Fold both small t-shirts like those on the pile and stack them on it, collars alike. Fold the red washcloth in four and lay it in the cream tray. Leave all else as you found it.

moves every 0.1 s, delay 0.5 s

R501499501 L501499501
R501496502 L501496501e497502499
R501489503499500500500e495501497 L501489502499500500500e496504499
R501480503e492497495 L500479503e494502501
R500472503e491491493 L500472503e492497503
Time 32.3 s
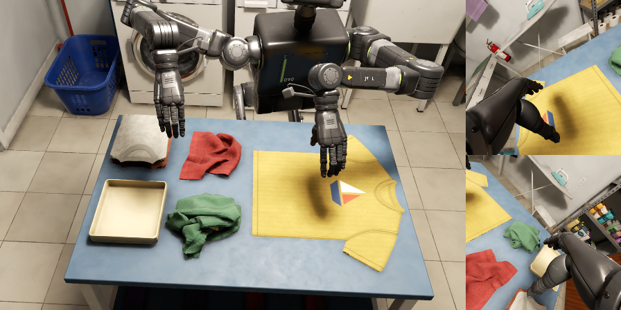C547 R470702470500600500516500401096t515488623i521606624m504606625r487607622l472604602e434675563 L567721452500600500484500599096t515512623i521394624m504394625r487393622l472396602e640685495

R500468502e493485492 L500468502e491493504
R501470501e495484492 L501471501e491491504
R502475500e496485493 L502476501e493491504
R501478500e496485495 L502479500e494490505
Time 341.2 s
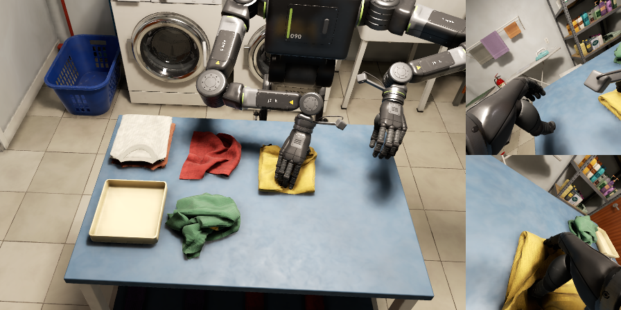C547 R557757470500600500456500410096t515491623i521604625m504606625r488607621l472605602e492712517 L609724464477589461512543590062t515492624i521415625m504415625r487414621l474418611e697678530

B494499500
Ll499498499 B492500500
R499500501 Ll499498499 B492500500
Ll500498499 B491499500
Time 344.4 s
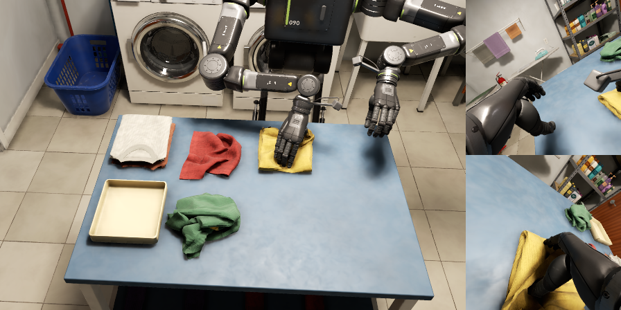C547 R558757492500600500455500410096t515492623i521604625m504606625r487607621l472605602e493712539 L610724487477589461511543590062t515492624i521415625m504415625r487414621l474415610e698678552

Ll499498499 B490499500
Rm500500501 B489499500
Ll500499500 B489499500
Ll500499500 B490499500
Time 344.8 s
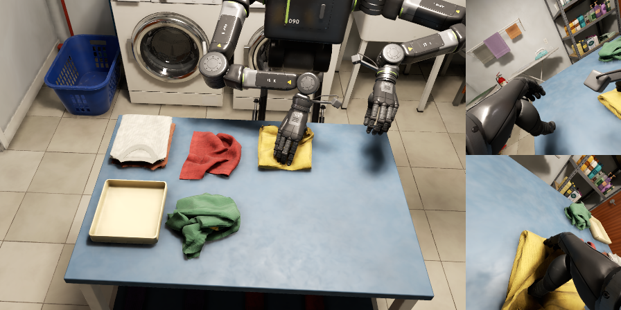C547 R558757495500600500455500410096t515492623i521604625m504607624r487607622l472605602e493712542 L610724490477589461512543590062t515492624i521415625m504415625r487414621l474415610e699678555

Rt501500500m500499500 B490499500
Ll499498499 B490499500
Ll499498499 B490499500
B491500500
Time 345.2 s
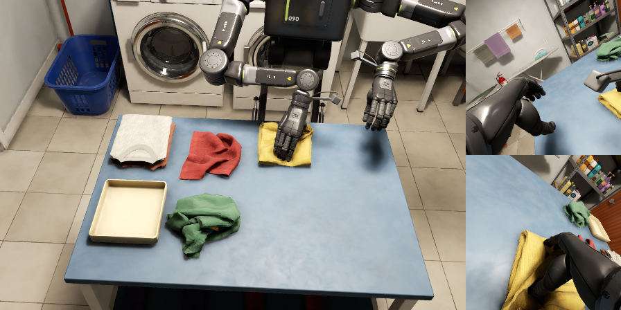C547 R558757500500600500455500410096t515492623i521604625m504607625r488607622l472605602e493712547 L611724495477589461512543590062t515492624i521415625m504415625r487414621l474416611e699678560

Rt499500500 Ll500499499 B492500500
Rm499499500 Ll500499500 B493499500
Ll499494498 B493499500
B495499500
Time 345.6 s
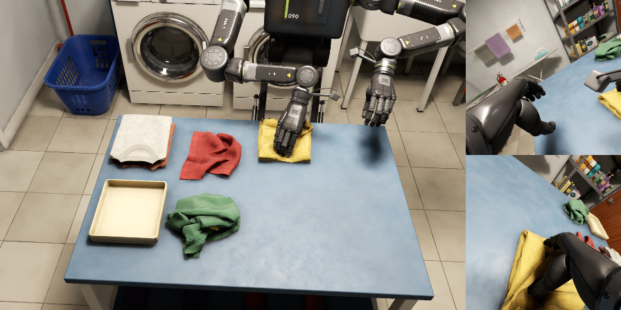C547 R558757504500600500455500410096t516493623i521604625m504607625r488607622l472605602e494712551 L611724498477589461512543590062t515492624i521415625m504415625r487414621l473417611e699678564

B496500500
Ll500499500
Rt499500500
B499500500
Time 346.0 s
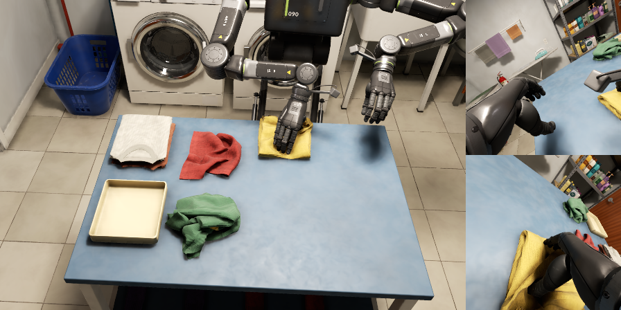C547 R558757507500600500456500410096t516493623i521604625m504606625r487607622l472605602e494712554 L611724502477589461511543590062t515492624i521415625m504415625r487414621l474417611e699678567

Ll499498499 B497500500
Rm501500500 Ll499498499 B495499500
B493499500
Ll500499499 B492499500
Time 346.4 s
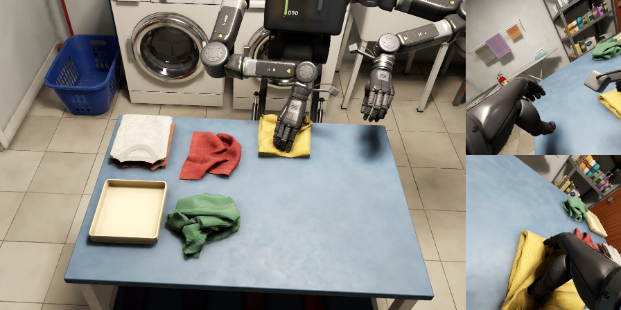C547 R559757508500600500455500410096t516493623i521604625m503606625r487607622l472605602e494712555 L611724503477589461511543590062t515492624i521415625m504415625r487414621l473415610e699678568

Ll500499500 B491499500
Ll500499500 B490499500
Ll499494498 B489499500
Rm500499500 B490499500
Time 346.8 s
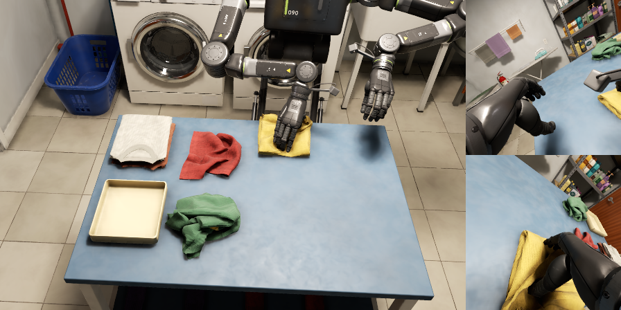C547 R559757510500600500456500410096t516493623i521604625m504606625r487607622l472605602e494712557 L611724504477589461512542590062t515492624i521415625m504415625r487414621l473416611e699678570

Ll500498499 B491499500
Ll500499500 B492500500
Ll500499500 B494500500
B495500500
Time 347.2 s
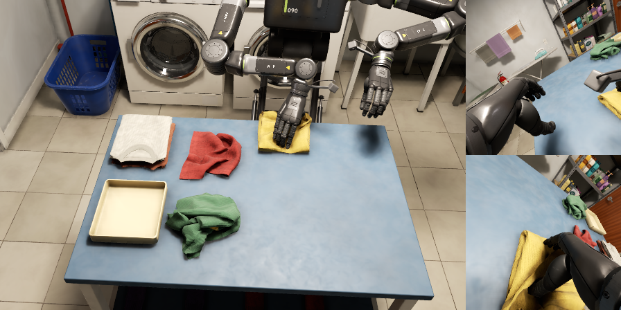C547 R559757514500600500455500410096t515493623i521604625m504607625r488607622l472605602e494712561 L611724509477589461511543590062t515492624i521415625m504415625r487414621l473416611e699678574

Ll499498499
Ll499498499
hold
Ll500499500
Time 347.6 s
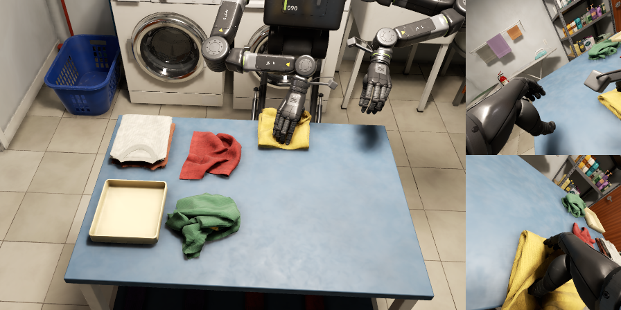C547 R559757517500600500455500410096t515493623i521604625m504606625r488607622l472605602e494712565 L611724512477589461512543590062t515492624i521415625m504415625r487414621l474415610e699678578

Ll500499500
Rm499500501
Rt501500500 Ll499498499
hold
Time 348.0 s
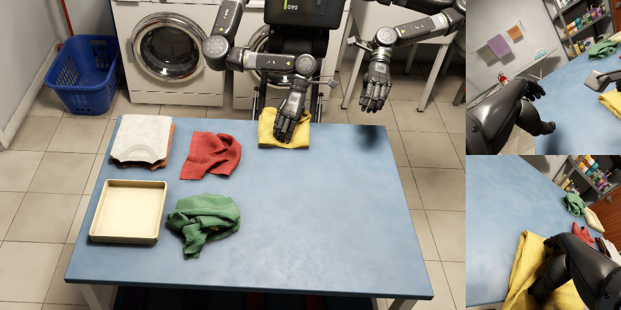C547 R559757518500600500456500410096t515493623i521604625m504606625r488607622l472605602e494712565 L611724513477589461511543590062t515492624i521415625m504415625r487414621l474416611e700678578

hold
R499499501 Ll500499499
Ll500499500
Ll499494498
Rm500500499
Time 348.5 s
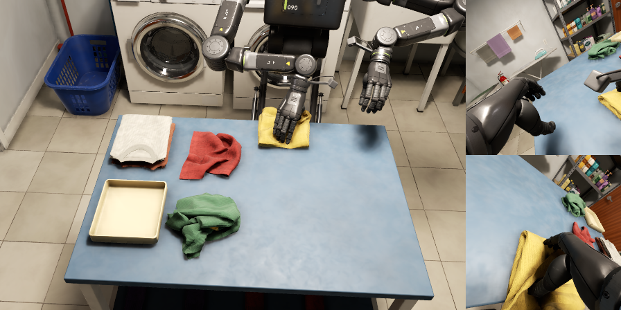C547 R559757518500600500456500410096t516492623i521604625m504606626r487607622l472605602e494712565 L611724513477589461512543590062t515492624i521415625m504415625r487414621l474418611e699678578

hold
Rm501501499 Ll500499500
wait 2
Ll499498499
Rm500499500 Ll499498499
hold
Ll500499499
Ll500499500
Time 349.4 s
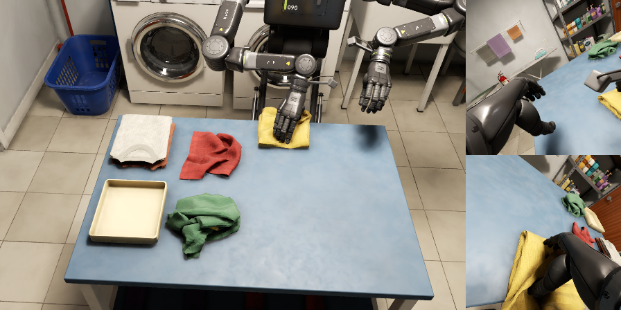C547 R559757518500600500456500410096t516492623i521604625m504607625r488607622l472605602e494712565 L611724513477589461512543590062t515492624i521415625m504415625r487414621l473415610e699678578

Ll500499500
Ll499494498
hold
Ll500498499
Ll500499500
Ll500499500
hold
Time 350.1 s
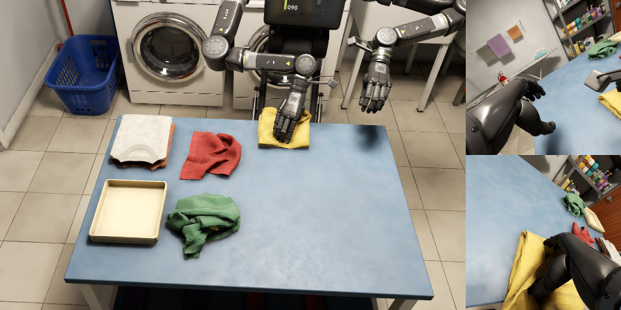C547 R559757518500600500456500410096t516492623i521604625m504606625r488607622l472605602e494712565 L611724513477589461512543590062t515492624i521415625m504415625r487414621l474416611e699678578

Ll499498499
Ll499498499
hold
Ll500499500
Ll500499500
Rt500501500
Ll499498499
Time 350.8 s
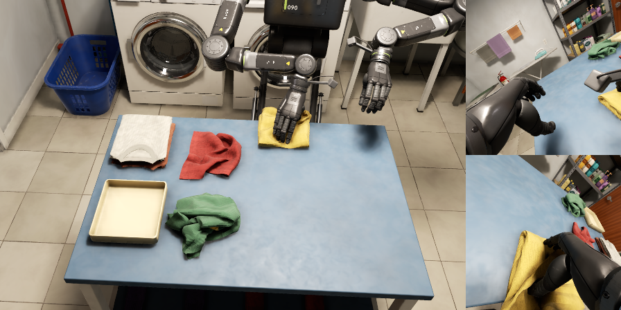C547 R559757518500600500456500410096t516492623i521604625m504606625r488607622l472605602e494712565 L611724513477589461512543590062t515492624i521415625m504415625r487414621l473416611e699678578

R499495501 L499499501499500500500
R499490501t500499500 L498500501498500500500l499496499
R499482500t500499500 L497501502497500500500l500499499
R499475500t499497501 L495503502496500500500l500499499
R497470501497498500500t499496500 L491506504494500500500l500498499
R494467503494495501500 L487510505492500500500l500499499
R490472504490493502500e484485499 L484511506493501500500
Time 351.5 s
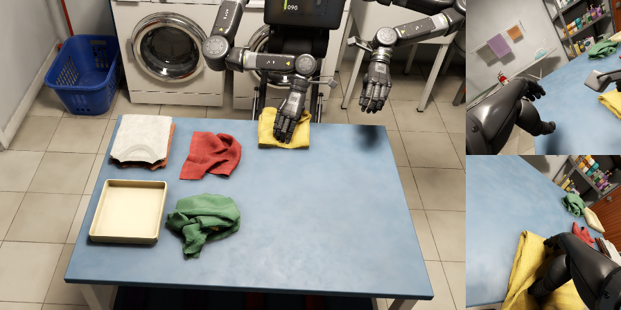C547 R559756518500600500456500410096t516493623i521604625m504606625r487607622l472605602e494712565 L611724513477589460512543589062t515492624i521415625m504415625r487414621l473417611e699679578

R489479504487492502500 L484510505494501500500
R488487504486491502500 L486508505496501500500l499495499
R489491504486491502500 L487507505497501500500
R489494504486491501500 L488507504497501500500l499497499
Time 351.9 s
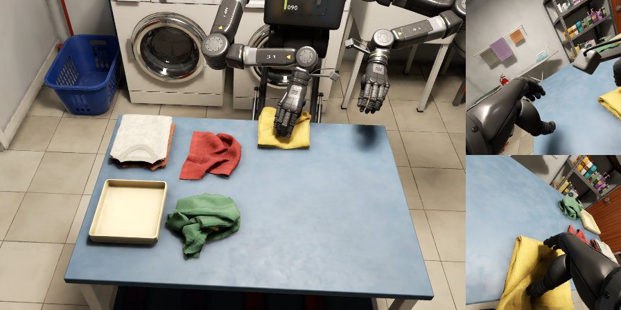C547 R558747518500600497457498410096t515489623i521604625m504606625r487607622l472605602e492708564 L609726513477586455512549587062t515492624i521415625m504415625r487414621l474418611e698682576

R489495504486491500500 L488507504498501499500l499498499
R489497505487491500500 L489506504499501499500
R491498504489492500500 L491504503499501499500l499497499
R493500503492494500500 L493503503
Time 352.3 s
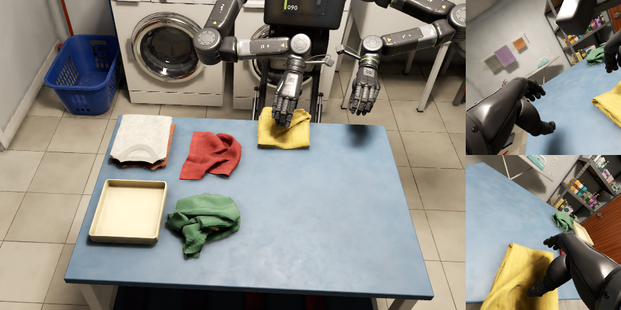C547 R554739519498598481468481407096t515488623i521604625m504606625r487607622l472605602e484704566 L604730515476583449512555583062t515492624i521415625m504415625r487414621l474418611e694687572

R495500503494496500500 L495502502
R497499502 L497501501l499495499
hold
Ll499495499
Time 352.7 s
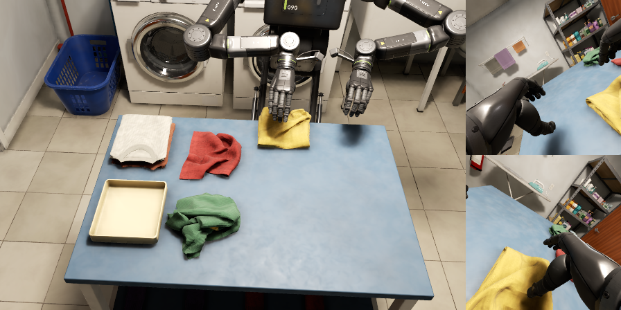C547 R551737519501593463479464409096t515488623i521604625m504606625r487607622l472605602e476704571 L599732516476581447514557581062t515492624i521415625m504415625r487414621l474419611e691690569

hold
Ll500498499
hold
L499499501
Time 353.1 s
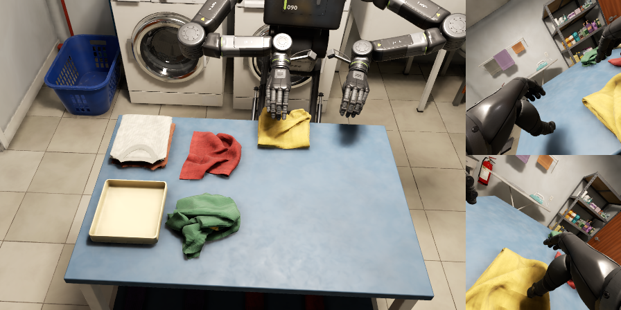C547 R549737520502590457484458411096t515488623i521604625m504606625r487607622l472605602e473705573 L598734516476581447514557581062t515492624i521415625m504415625r487414621l473417611e690691568

hold
L498499501l500499500
hold
hold
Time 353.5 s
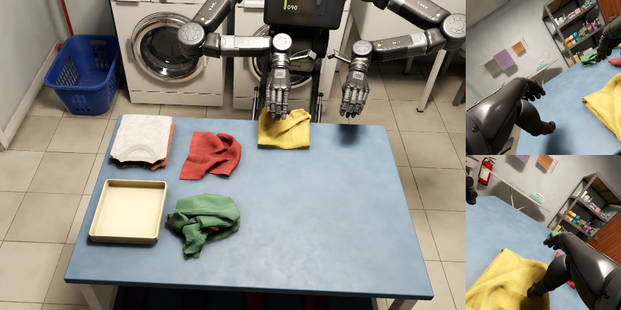C547 R549737520502590457483458411096t515488623i521604625m504606625r487607622l472605602e473705573 L598734516476581447514557581062t515492624i521415625m504415625r487414621l473415610e690691568

Ll499498499
Ll499498499
hold
Ll500499500
hold
B493495501
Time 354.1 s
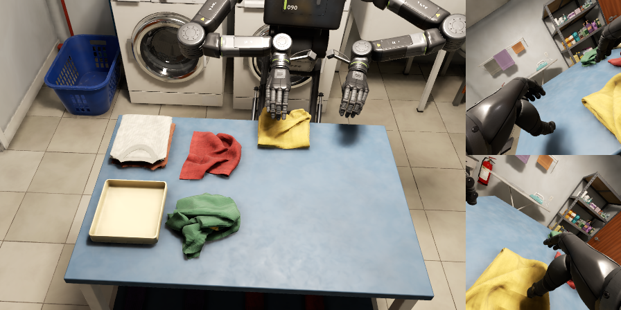C547 R549737519502590457483458411096t515488623i521604625m504606625r487607622l472605602e473705573 L598734516476581447514557581062t515492624i521415625m504415625r487414621l473415610e690691567

Ll500498499 B482486504
L498497503l499498499 B469477507
R496497507499499499500 Ll500498499 B461471509
R497498505 Ll500499500 B459470509
Ll500499500 B465473508
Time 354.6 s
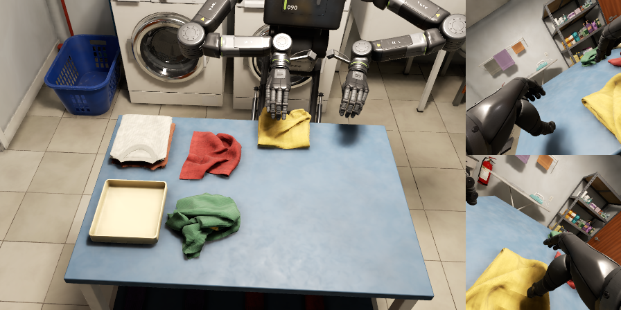C547 R549738520502590457484458411096t515488623i521604625m504606625r487607622l472605602e473705573 L598734516476581447514557581062t515492624i521415625m504415625r487414621l473415611e689691568

L503502496500500500500 B476482506
Ll499498499 B490492503
Ll499498499
L503502495
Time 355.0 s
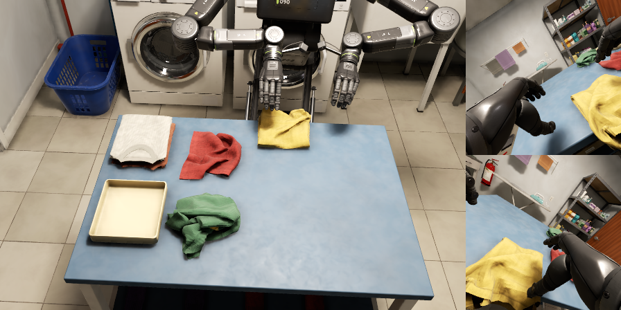C547 R542737537504590457486458410096t515488623i521604625m504606625r487607622l472605602e464705588 L590733535478581446513557581062t515492624i521415625m504415625r487414621l474417611e682691587

Ll500499500
Ll499494498
hold
hold
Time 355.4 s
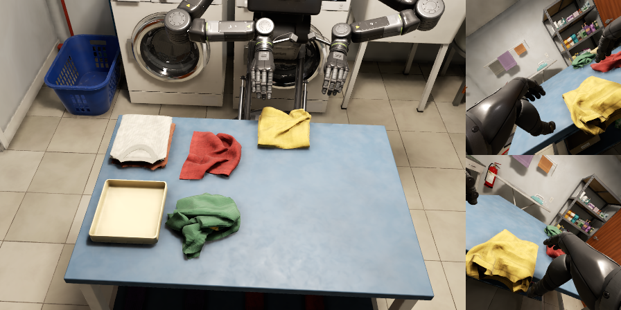C547 R539737543505590457487458410096t515488623i521604625m504606625r487607622l472605602e461705593 L588733541478581446512558581062t515492624i521415625m504415625r487414621l474417611e678691595

Ll500499500
hold
hold
Ll499498499
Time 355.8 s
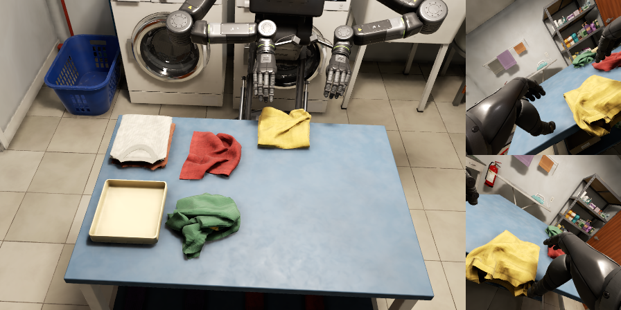C547 R539737542505590457487458410096t515488623i521604625m504606625r487607622l472605602e461705593 L588733541478581446512557581062t515492624i521415625m504415625r487414621l473415610e679691595

Ll499498499
hold
Ll500499499
Ll500499500
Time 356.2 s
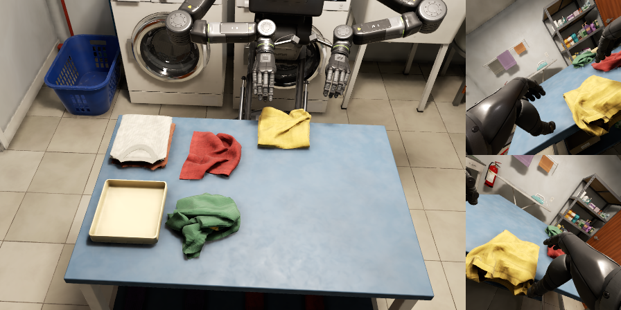C547 R539737542505590457487458410096t515488623i521604625m504606625r487607622l472605602e461705593 L588734540478581446512557581062t515492624i521415625m504415625r487414621l473415610e678691595

Ll500499500
hold
Ll500498499
Ll499498499
Ll500498499
Ll500499500
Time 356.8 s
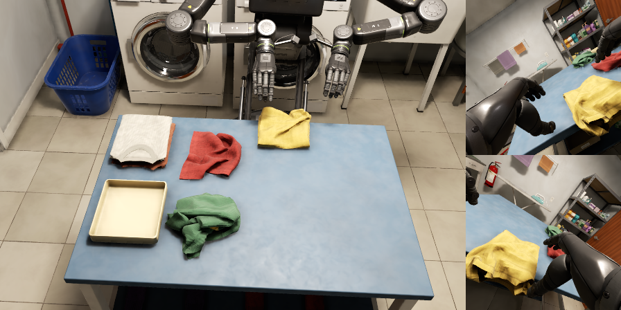C547 R539737542505590457487458410096t515488623i521604625m504606625r487607622l472605602e461705593 L588734540478581446512557581062t515492624i521415625m504415625r487414621l473416611e678691595

Ll499494498
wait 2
Ll500499500
hold
Ll499499499
Ll499498499
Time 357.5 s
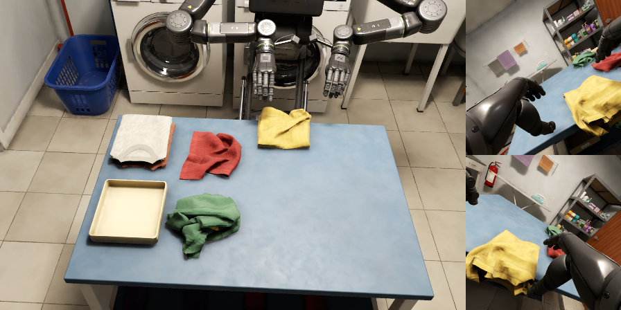C547 R539737542505590457487458410096t515488623i521604625m504606625r487607622l472605602e461705593 L588734540478581446512557581062t515492624i521415625m504415625r487414621l474415610e678691595

hold
Ll500499500
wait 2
Ll499498499
Ll499498499
Ll499496499
Ll500499499
Ll500499499
Ll500498499
Ll500499499
hold
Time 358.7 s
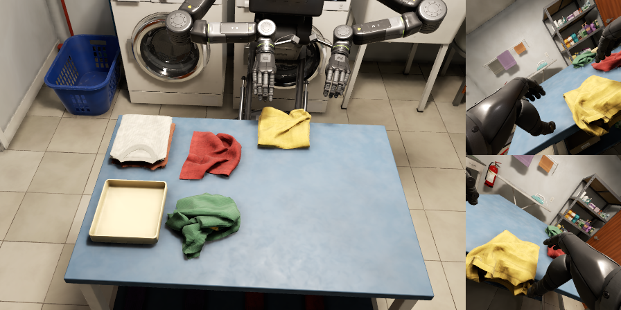C547 R539737542505590457487458410096t515488623i521604625m504606625r487607622l472605602e461705593 L588734540478581446512557581062t515492624i521415625m504415625r487414621l473415610e678691595

hold
Ll499495499
hold
Ll499497499
Ll499498499
hold
Ll500497499
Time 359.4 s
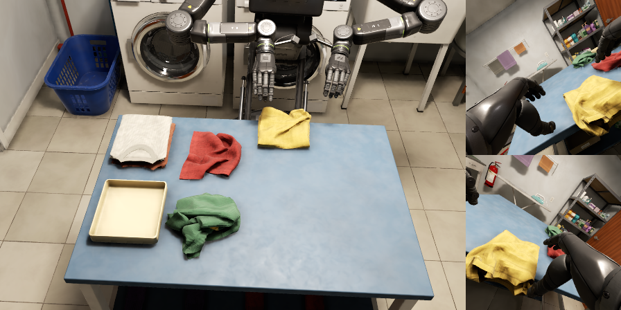C547 R539737542505590457487458410096t515488623i521604625m504606625r487607622l472605602e461705593 L588734540478581446512557581062t515492624i521415625m504415625r487414621l474420611e678691595

hold
hold
Ll499495499
hold
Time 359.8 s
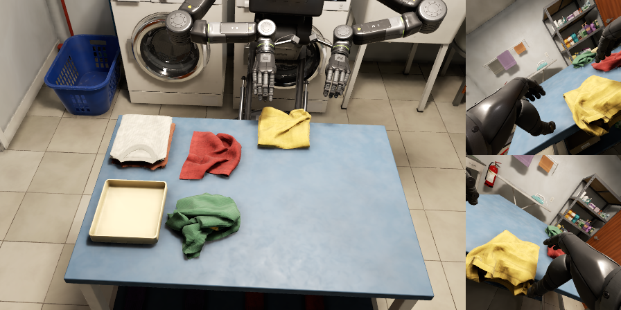C547 R539737542505590457487458410096t515488623i521604625m504606625r487607622l472605602e461705593 L588734540478581446512557581062t515492624i521415625m504415625r487414621l475419611e678691595

hold
Ll499498499
Ll499498499
Ll499498499
Ll500499500
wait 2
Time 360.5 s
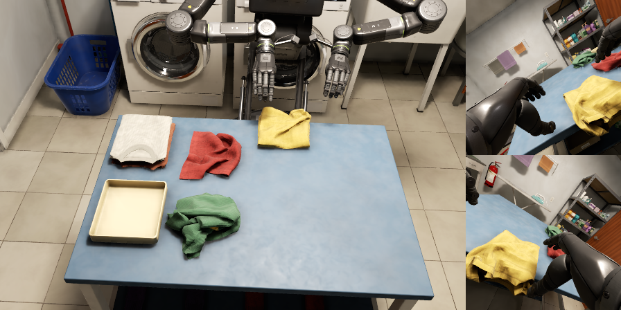C547 R539737542505590457487458410096t515488623i521604625m504606625r487607622l472605602e461705593 L588734540478581446512557581062t515492624i521415625m504415625r487414621l473414610e678691595

Ll499498499
Ll499498499
hold
Ll500499499
Ll500499500
Ll500499500
Ll499494498
R499499502 L499499501t500502500i500497500m500497500r500497500l499493498
